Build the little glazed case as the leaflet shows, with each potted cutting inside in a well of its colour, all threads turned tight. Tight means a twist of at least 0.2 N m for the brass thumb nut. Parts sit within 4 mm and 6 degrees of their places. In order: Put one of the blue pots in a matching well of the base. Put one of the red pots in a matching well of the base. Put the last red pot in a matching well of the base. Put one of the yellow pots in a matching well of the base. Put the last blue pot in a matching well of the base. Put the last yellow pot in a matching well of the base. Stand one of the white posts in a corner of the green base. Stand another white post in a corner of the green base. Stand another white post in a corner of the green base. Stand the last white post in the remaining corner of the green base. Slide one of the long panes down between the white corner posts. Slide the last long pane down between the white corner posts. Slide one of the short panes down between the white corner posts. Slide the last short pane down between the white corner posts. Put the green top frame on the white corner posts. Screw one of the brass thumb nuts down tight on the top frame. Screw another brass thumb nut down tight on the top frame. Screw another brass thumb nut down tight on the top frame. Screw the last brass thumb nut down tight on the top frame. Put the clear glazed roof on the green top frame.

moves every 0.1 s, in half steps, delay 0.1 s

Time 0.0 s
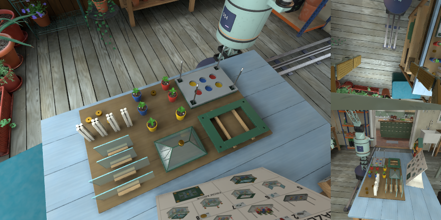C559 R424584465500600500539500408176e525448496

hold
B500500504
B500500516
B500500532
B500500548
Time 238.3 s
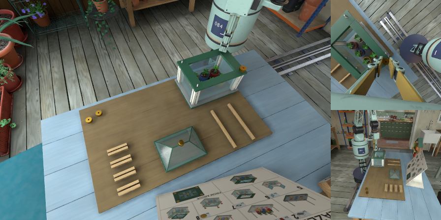C559 R562625405500600500557500582025e576431445

R500500498500584500500
R500500498500582500500
R500500498500582500500
R500500500500584500500
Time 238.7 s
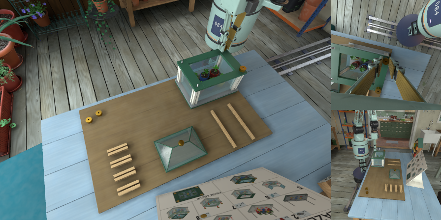C559 R562625405500600500594500535024e576431445

R500500500500584500500
R500500500500584500500
R500500500500584500500
R500500500500584500500
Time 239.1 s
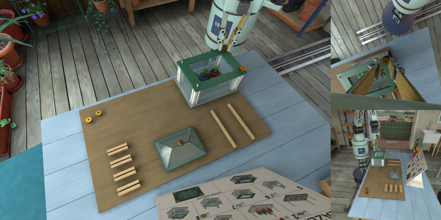C559 R562625405500600500597500474024e576431445

R500500500500582500500
R500500500500582500500
R500500500500584500500
R500500500500584500500
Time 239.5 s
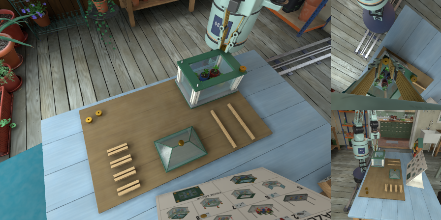C559 R562625405500600500564500423024e576431445

R500500500500584500500
R500498500500584500500
R500498500500584500500
R500498498500582500500
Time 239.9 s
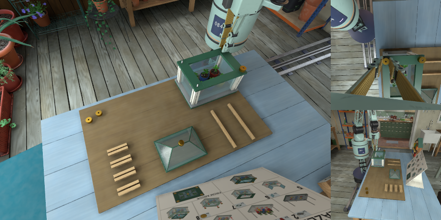C559 R562626405500600500507500400024e576431445

R500498498500582500500
R500498498500584500500
R500498498500584500500
R500498498500584500500
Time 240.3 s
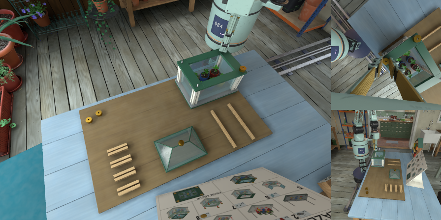C559 R562626405500600500449500414024e576431445

R500498498500584500500
R500498498500584500500
R500498498500582500500
R500498498500584500500
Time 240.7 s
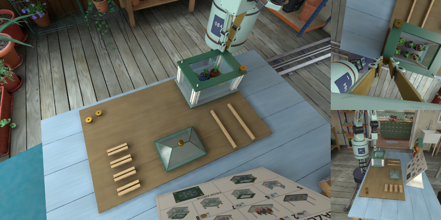C559 R562626405500600501409500460024e576431445

R500498498498584500500
R500498498498564502510
R500498498500502502500
R500498498500444500500
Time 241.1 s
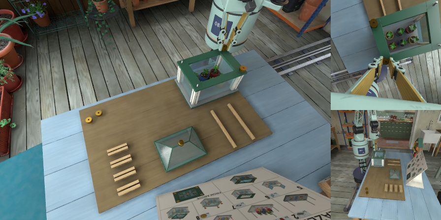C559 R562626405500600500400500508024e577431445

R500498498500418500500
R500500500500416500500
R500500500500416500500
R498500502500416500500
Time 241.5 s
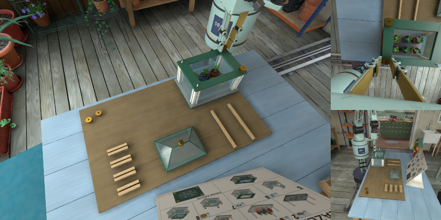C559 R563625405500600500412500453034e577431445

R500500502500416500500
R500500500500416500500
R500500500500418500500
R500500500500418500500
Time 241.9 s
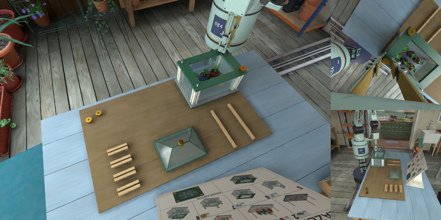C559 R562625405500600500456500410034e576431445

R500500500500418500500
R500500500502416500500
R500500500502416500500
R500502498500416500500
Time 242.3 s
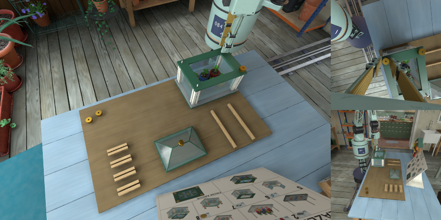C559 R562625405500600500515500401034e576431445

R500500500500418500500
R500500500500418500500
R500500500500416500500
R500500500500418500500
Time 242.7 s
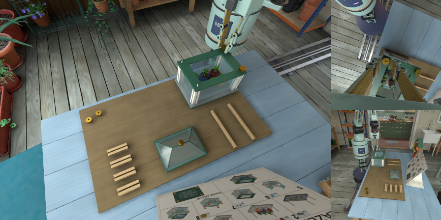C559 R562625405500600500569500428034e576431445

R500500500500418500500
R500500500500418500500
R500500500500416500500
R500500500500416500500
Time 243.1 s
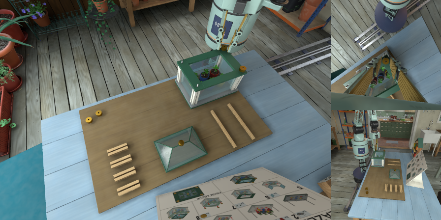C559 R562625405500600500598500481034e576431445

R500500500500418500500
R500500500500418500500
R500500500500416500500
R500500500500416500500
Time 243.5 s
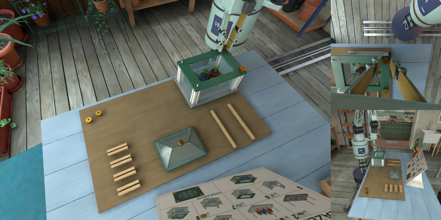C559 R562625405500600500591500541034e576431445

R500500500500418500500
R500500500500418500500
R500500500500416500500
R500500500500416500500
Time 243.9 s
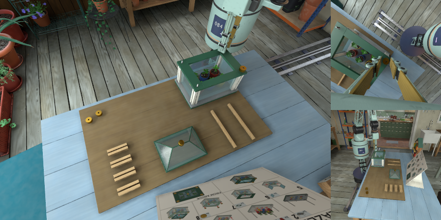C559 R562625405500600500551500586034e576431445

R500500500500418500500
R500500500500418502500
R500500500500416500500
R500500500500416500500
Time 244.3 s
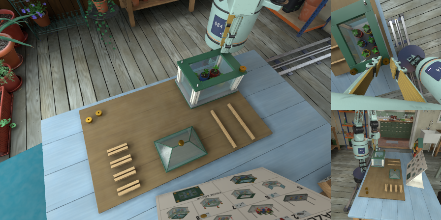C559 R562625405500600500492500600034e576431445

R498500500500418500500
R500500500500418500500
R500500500500418500500
R500500500500432500500
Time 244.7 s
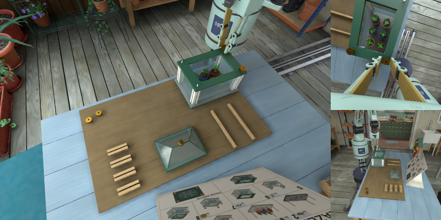C559 R562625405500600500436500577034e576431445

R500500500500464500500
hold
hold
R500500500500536500485
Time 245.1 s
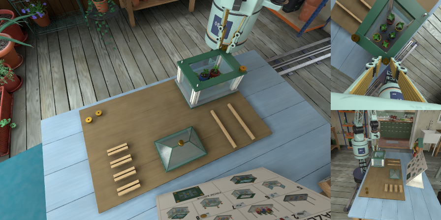C559 R562625405500600500420500559034e576431445

R500500500500570500500
R500500500500584500500
R500500500500584500500
R500500500500582500500
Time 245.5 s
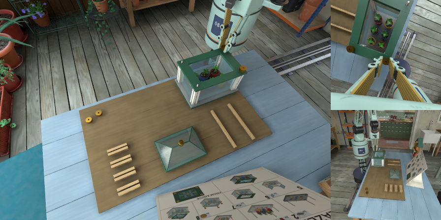C559 R562625405500600500456500590024e576431445

R500500500500582500500
R500500500500584500500
R500500500500584500500
R500500498500582500500
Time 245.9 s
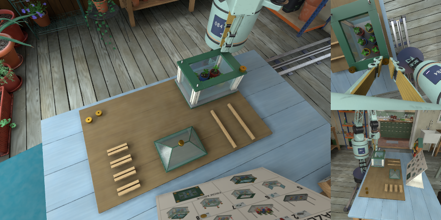C559 R562625405500600500516500599024e576431445

R500500498500582500500
R500500498500582500500
R500500498500584500500
R500500498500584500500
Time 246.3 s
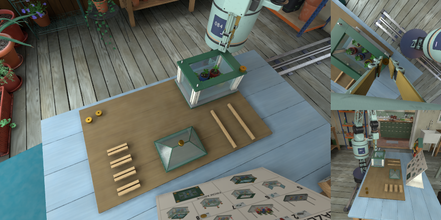C559 R562625405500600500569500572024e576431445

R500500498500582500500
R500498498500582500500
R500498498500582500500
R500498498500566500500
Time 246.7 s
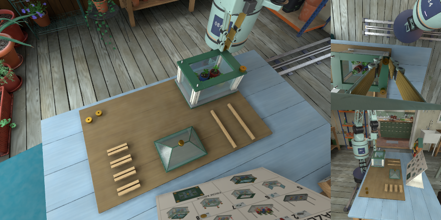C559 R562626405500600500598500519024e576431445

R500498498500544500500
R498498498500530500500
R498498498500526500500
R498498498500526500500
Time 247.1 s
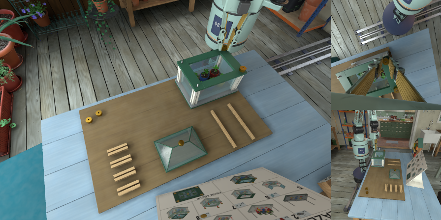C559 R562626405500600500599500487024e576431445

R500498498500526502500
R498498498500526502500
R498498498500528500500
R498498498498544500500
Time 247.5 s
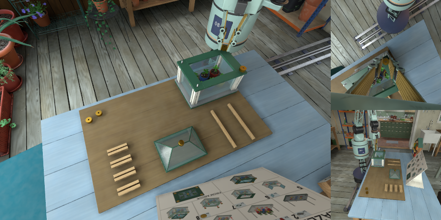C559 R563626405500600501595500467024e576431445

R498498498498566500500
R498498498498578502500
R498498498500582500500
R498498498500582500500
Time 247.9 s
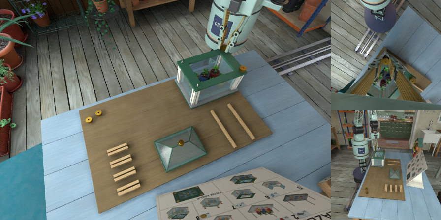C559 R563626405500600500568500427024e576431445

R498498498500582500500
R498498498500584502500
R498498498500584502500
R498498500500584500500
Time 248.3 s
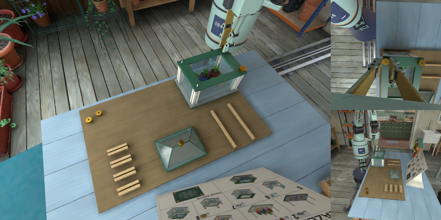C559 R563626405500600500514500401024e576431445

R498498500498582500500
R498498500500582500500
R498498500500584502500
R498498500500582502500
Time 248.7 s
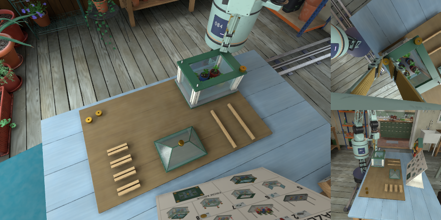C559 R563626405500600500455500411024e576431445

R498498500500584500500
R498498500500584500500
R498498500500584500500
R498498500500582500500
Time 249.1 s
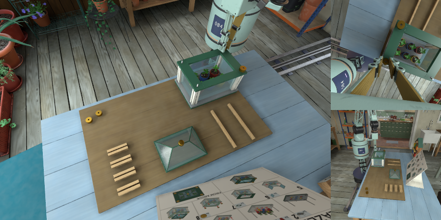C559 R563626405500600500411500454024e576431445

R500498500500582500500
R500498500500578500510
R500498500500528500500
R500498500500464500500
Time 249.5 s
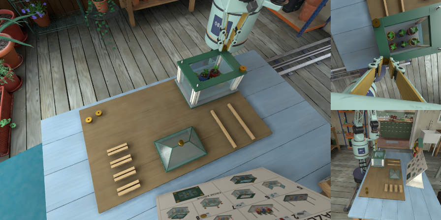C559 R562626405500600500400500507025e576431445

R500498500500426500500
R500500500500418500500
R500500500500416500500
R500500502500416500500
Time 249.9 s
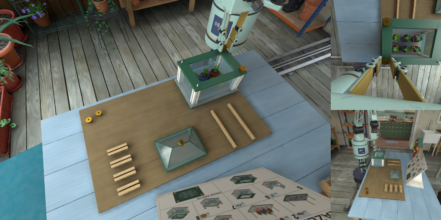C559 R562625405500600500409500458034e576431445

R500500500500416500500
R500500500500418500500
R500500500500418500500
R500500500500418500500
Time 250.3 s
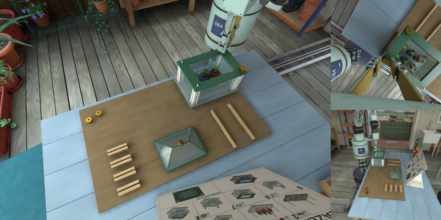C559 R562625405500600500450500413034e576431445

R500500500500418500500
R500502500500418500500
R500500500500418500500
R500500500500418500500
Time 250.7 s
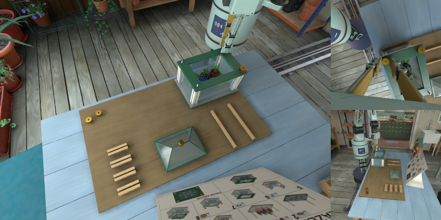C559 R562625405500600500509500400034e576431445

R500500500500416500500
R500500500500416500500
R500500500500418500500
R500500500500418500500
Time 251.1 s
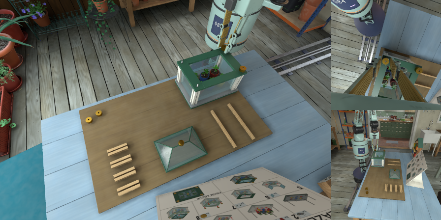C559 R562625405500600500565500424034e576431445

R500500500500418500500
R500500500500418500500
R500500500500418500500
R498500500500418500500
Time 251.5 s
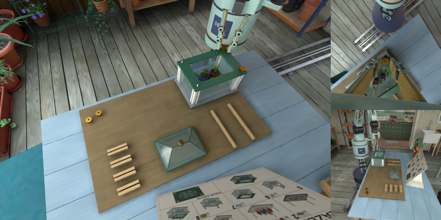C559 R563625405500600500597500474034e576431445

R500500500500418502500
R500500500500418502500
R500500500500418500500
R498500500500418500500
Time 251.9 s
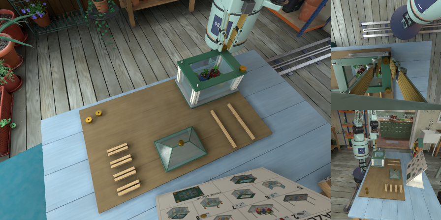C559 R563625405500600500594500534034e576431445

R500500500500418500500
R502500500500418500500
R500500500500418500500
R500500500500418500500
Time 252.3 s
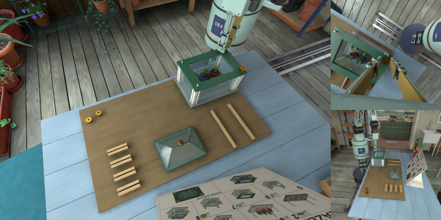C559 R562625405500600500558500582034e576431445

R500500500500418500500
R500500500500418500500
R500500500500418500500
R500500500500418500500
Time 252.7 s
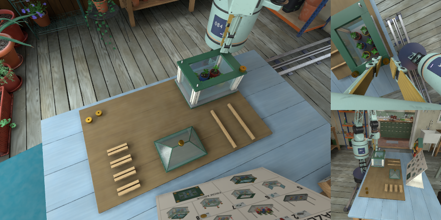C559 R562625405500600500501500600034e576431445

R500500500500418500500
R500500500500418500500
R500500500500418500500
R500500500500424500500
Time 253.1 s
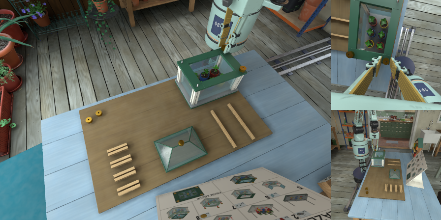C559 R562625405500600500444500583034e576431445

R500500500500452500500
R500500500500482500500
hold
hold
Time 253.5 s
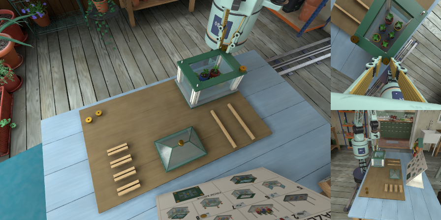C559 R562625405500600500422500562034e576431445

R500500500500534500484
R500500500500568500500
R500500500500584500500
R500500502500584500500
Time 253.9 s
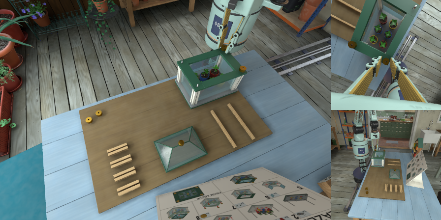C559 R562625405500600500445500584031e576431445

R500500500500582500500
R500500500500582500500
R500500500500584500500
R500500500500572500504
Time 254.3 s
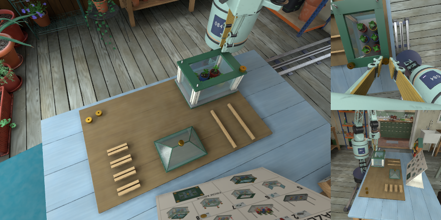C559 R562625405500600500503500600025e576431445

R500500500500548500500
R500500498500532500500
R500500500500528500500
R500500500500528500500
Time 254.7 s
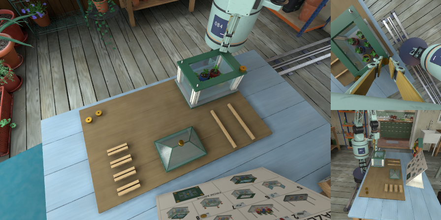C559 R562625405500600500538500593025e576431445

R500500500500528500500
R500500498500528500500
R500500498500532500500
R500500500500552500500
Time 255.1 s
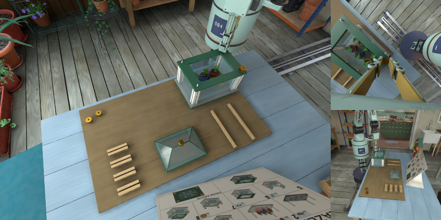C559 R562625405500600500556500583025e576431445

R500500500500572500500
R500500500500580500500
R500500498500582500500
R500500498500582500500
